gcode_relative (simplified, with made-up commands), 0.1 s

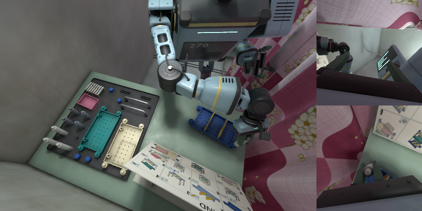R 588 98 117, 42 8 -90, 22 -98 1, 21. L 253 223 224, 55 -24 80, -81 9 58, 110. Base. Camera 741 -231 741, -46 -4 -89, -2 100 -3

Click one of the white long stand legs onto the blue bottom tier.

T1 G91 G1 X0.0 Y0.1 Z-3.7 A0.0 B0.0 C0.0 S0.1
